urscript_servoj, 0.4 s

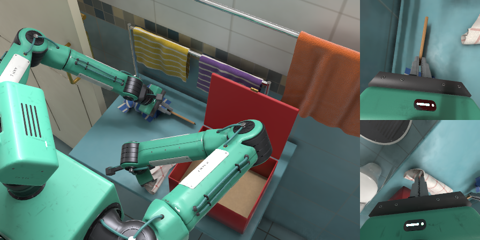R joints 87 14 -123 123 -124 70 -27, 386 -23 67, 20 0 -98, 54 83 11, 2. L joints 84 28 -123 85 65 -17 161, 683 78 38, 40 -48 -78, -89 0 -46, 7. Torso joints 689. Base. Camera -87 -480 1328, 48 31 -82, 53 -85 -1
servoj([1.5247, 0.2461, -2.1397, 2.1497, -2.1560, 1.2168, -0.4736]) # right
rq_move(250) # right
servoj([1.4715, 0.4936, -2.1494, 1.4914, 1.1397, -0.2932, 2.8120]) # left
rq_move(239) # left
set_torso([0.689])
set_base([0.000, 0.000, 0.0000])

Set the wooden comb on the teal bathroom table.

servoj([1.5227, 0.2455, -2.1412, 2.1479, -2.1580, 1.2157, -0.4736]) # right
rq_move(244) # right
servoj([1.4086, 0.5097, -2.0706, 1.4741, 1.1329, -0.3371, 2.7531]) # left
rq_move(244) # left
set_torso([0.690])
set_base([0.000, 0.000, 0.0004])
